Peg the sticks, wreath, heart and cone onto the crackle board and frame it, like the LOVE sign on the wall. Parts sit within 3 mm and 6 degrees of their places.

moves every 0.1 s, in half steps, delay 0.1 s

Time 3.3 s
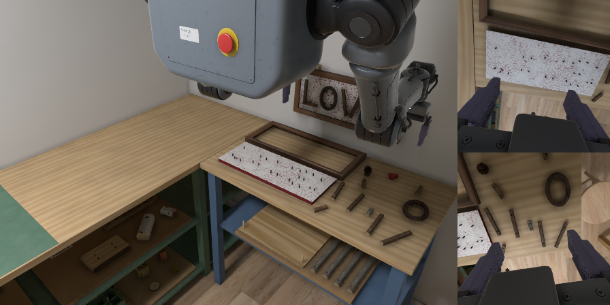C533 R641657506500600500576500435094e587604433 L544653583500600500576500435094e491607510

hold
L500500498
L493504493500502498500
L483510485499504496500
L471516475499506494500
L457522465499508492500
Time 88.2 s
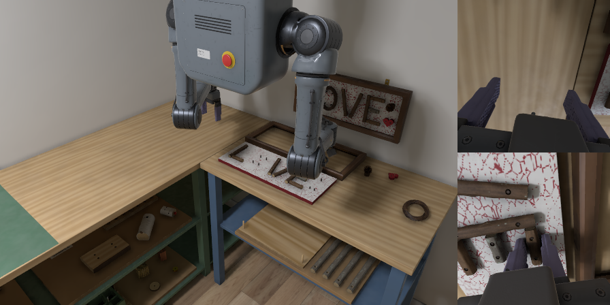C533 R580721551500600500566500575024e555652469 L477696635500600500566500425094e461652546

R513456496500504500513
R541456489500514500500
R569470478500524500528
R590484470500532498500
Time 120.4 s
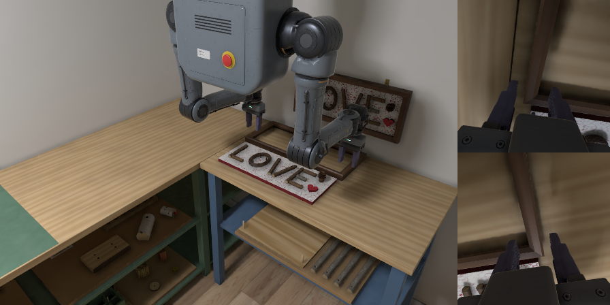C533 R617712555500600500575500434046e558654486 L527712635500600500575500434046e466654568

hold
hold
R513508514500500500497 L513506514500500500497
R526514530500500500494 L526514530
R536518542 L536518542
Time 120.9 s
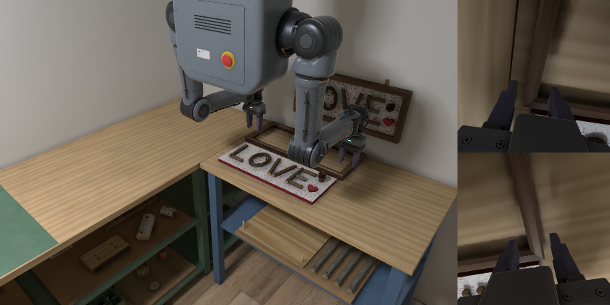C533 R619713557500600500575500434046e560654487 L529713636500600500575500434046e467654569

R536522542 L536520540
R531524535 L531524535500500500496
R526524530 L526524530
R518524519 L516524520
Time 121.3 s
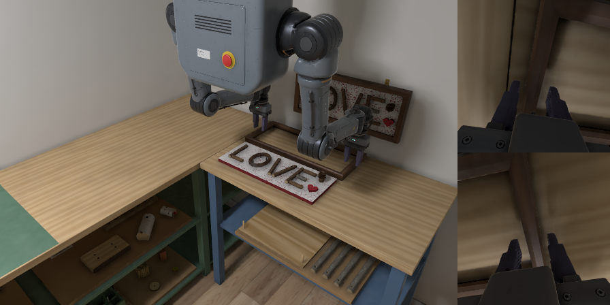C533 R626718565500600500575500434040e567653496 L536718645500600500575500434040e476652577

R508524509 L508524511
R502516502 L502518502
R500506500 L500506500
hold
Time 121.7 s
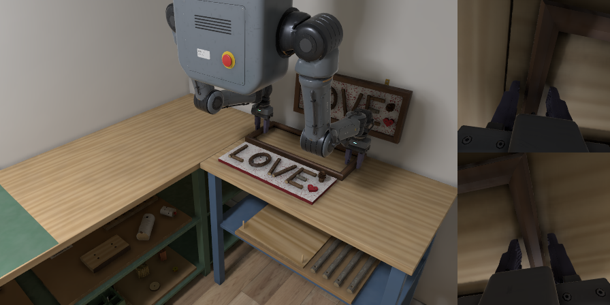C533 R628722567500600500575500434040e571652499 L538722647500600500575500434040e479651580

R500500500500500500460 L500500500500500500460
L500500500
hold
hold
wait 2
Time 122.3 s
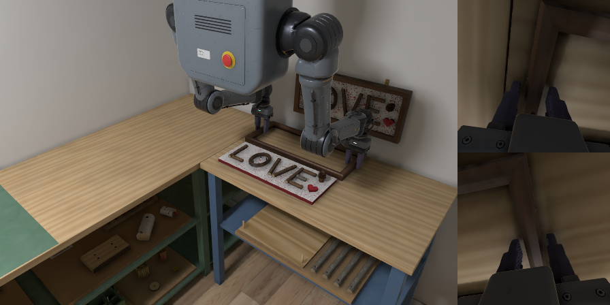C533 R628722567500600500575500434030e571652499 L538722647500600500575500434032e479651580

hold
hold
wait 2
R500480500 L500480500
R500458500 L500458500
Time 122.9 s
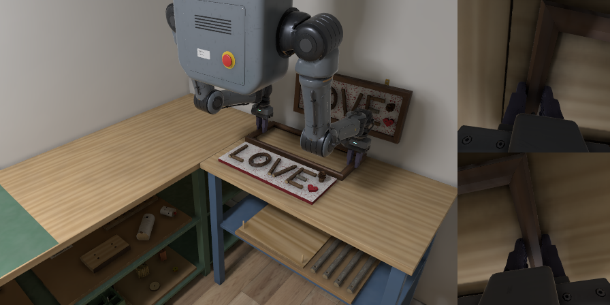C533 R628722567500600500575500434024e571652499 L538722647500600500575500434024e479651580

R500438500 L500438500
R495428497 L495426497
R479434475 L477432476
R459450452 L459450450
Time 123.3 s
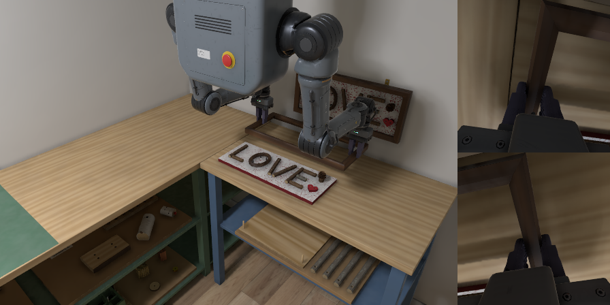C533 R627708567500600500575500434024e569652498 L537708646500600500575500434024e477652579

R443476431 L443476431
R438492426 L438494426
R438500426 L436500426
R438500426e428492436 L436500426
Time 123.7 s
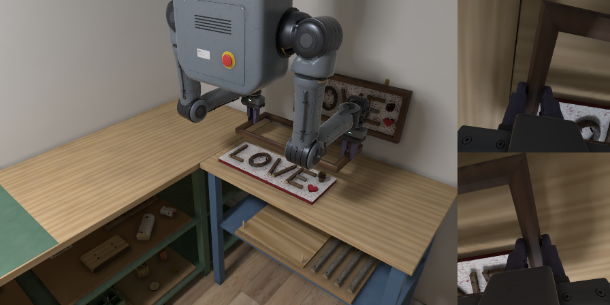C533 R615703552500600500575500434024e557654486 L525703631500600500575500434024e464654568

R438500426e428486438 L438500426
R438500426e433480431 L438500424500498500500
R438500426500498502500e434474428 L438500424
R440504427e439470432 L440504427
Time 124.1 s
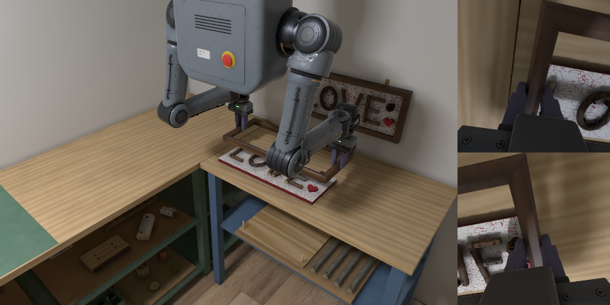C533 R601703535500600500575500434024e541651471 L510703614500600500575500434024e448651553

R454524445e456472447 L454524445
R470546467e478482465 L470546467
R487550486e497492482 L487552486
R497544496e505500495 L499544496
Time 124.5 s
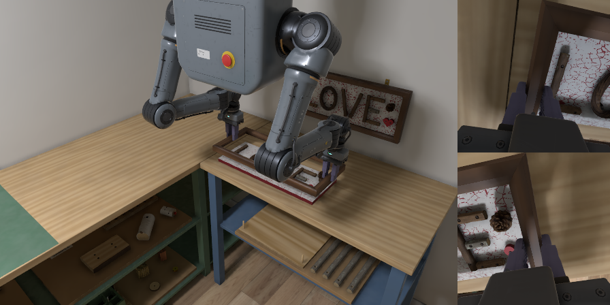C533 R592710525500600500575500434024e532645458 L501710604500600500575500434024e438646541

R502530502e506502501 L502528502
R500516502e504502501 L500514502
R498506500e504502499 L500506500
R500502500e502502500 L500504500
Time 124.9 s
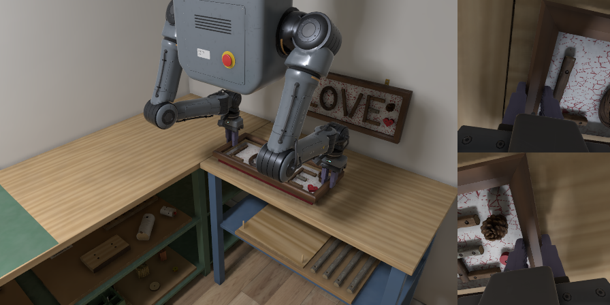C533 R592716525500600500575501434024e533646457 L501716604500600500575500434024e439646540

R500502500e502500500
Re502500500 L502500500
hold
L500500500
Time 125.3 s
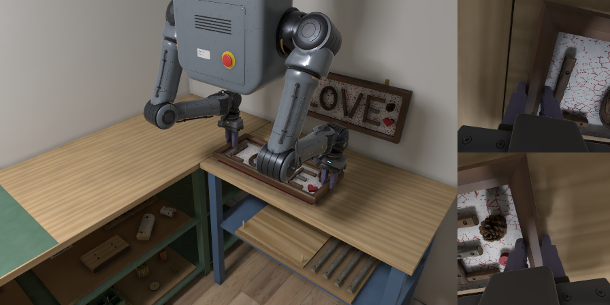C533 R592716525500600500575501434024e533646458 L501716604500600500575500434024e439646540

hold
hold
R500502502 L500502500
R500504502 L498504500
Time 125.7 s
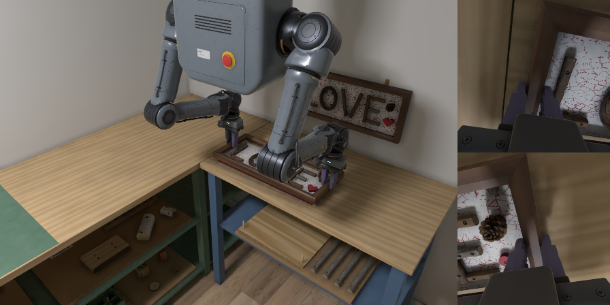C533 R592716525500600500575500434024e533646458 L501716604500600500575500434024e439646540

R500504500 L500504500
R500504500 L500506500
R500506500 L500506500
R500506500 L500506500
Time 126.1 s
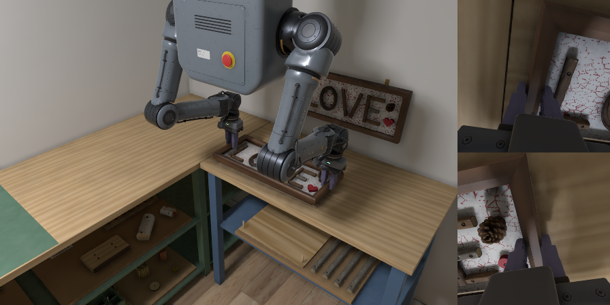C533 R592718525500600500576500434024e533646458 L501718603500600500576500434024e440646539

R498510500 L500508502
R500512500 L500512500
R500512500 L500514500
R500512500 L500512500
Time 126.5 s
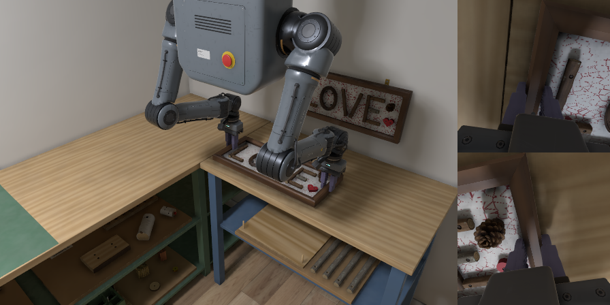C533 R592720525500600500575501434024e533646459 L501720604500600500576500434024e440646539

R500508500 L500506500
L500502502
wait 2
R500504500500500500510 L500502502500500500510
R500504500500500500509 L500502502500500500509
hold
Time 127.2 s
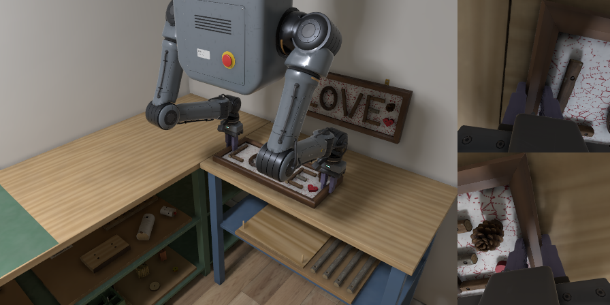C533 R592721525500600500575500434024e533646459 L501721603500600500576500434024e441646539

hold
hold
R500500500
R500488500 L500488500
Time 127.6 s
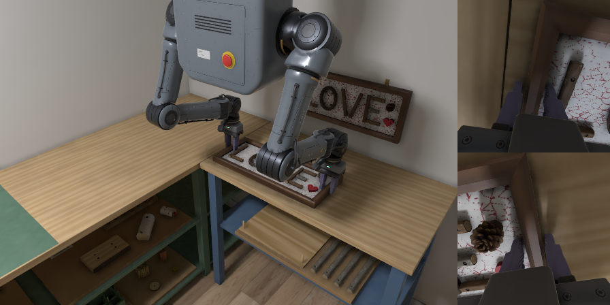C533 R592722525500600500576501434033e533646459 L501722604500600500576500434033e441647539

R500468500 L500466500
R500446500 L500446500
R500432500 L500432500
R495424495 L495424493
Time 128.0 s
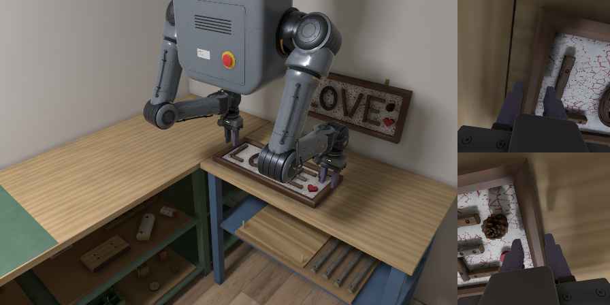C533 R592713525500600500575500434033e534646457 L501713604500600500575500434033e439646540

R487420484 L487420484
R472434468 L474434470
R461460454 L459462454
R456480449 L454482447
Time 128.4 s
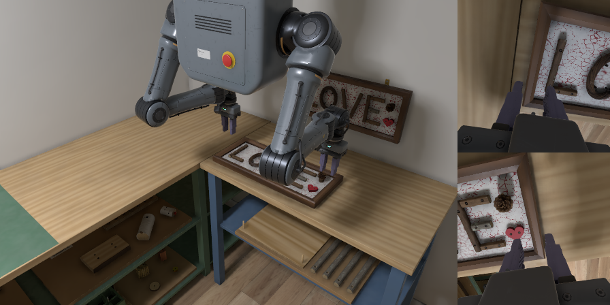C533 R588698520500600500575500434033e534642449 L497697599500600500576500435033e432643539

R459490454 L459490452
R474494470 L474494470
R490498488 L490498488
L500500498
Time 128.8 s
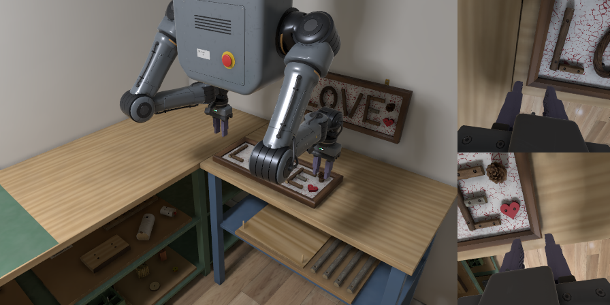C533 R580695512500600500575500434033e527634440 L489695590500600500576500434033e422635531

hold
hold
hold
hold
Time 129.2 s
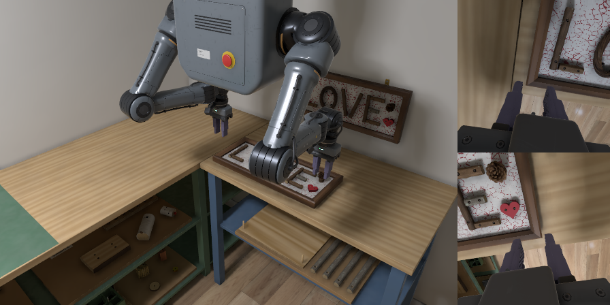C533 R580695512500600500575500434033e527634439 L490695590500600500576500434033e422634531

hold
hold
hold
hold
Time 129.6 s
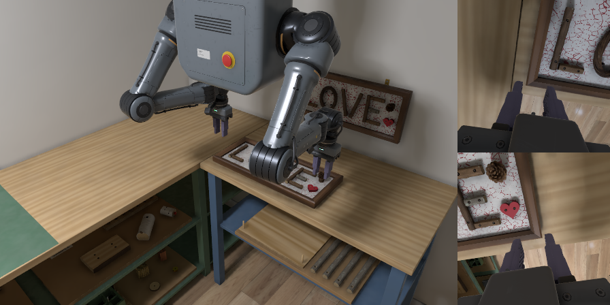C533 R580695512500600500575500434033e527634439 L490695590500600500576500434033e422634531

hold
hold
hold
hold
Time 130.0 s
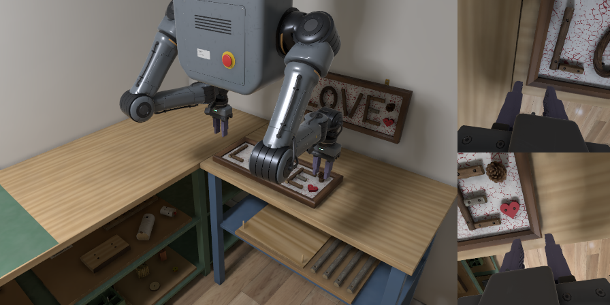C533 R580695512500600500575500434033e527634439 L490695590500600500576500434033e422634531

done
